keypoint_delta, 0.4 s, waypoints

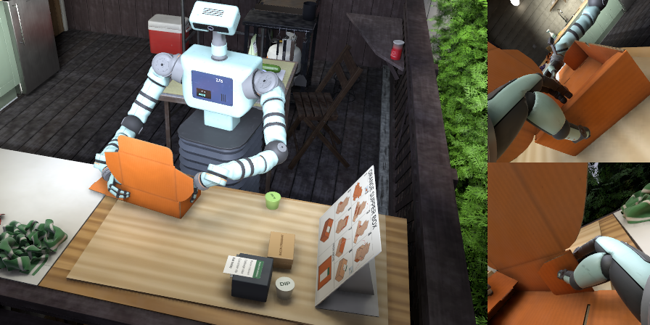R -381 1206 1553, 89 22 -39, -39 -5 -92, 1, tips 15 37 103, 17 50 105, 4 50 104. L -175 1195 1525, -24 97 9, 89 26 -38, 54, tips 12 -6 105, 18 -72 106, 3 -73 105. Base. Camera 1263, 2 56 83, 100 -4 0

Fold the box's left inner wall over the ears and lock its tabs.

R501506499498501498502502506t499527484i499477488m500490495 L493508501505495499529512488t501491500i500508500m500506500 B500500500
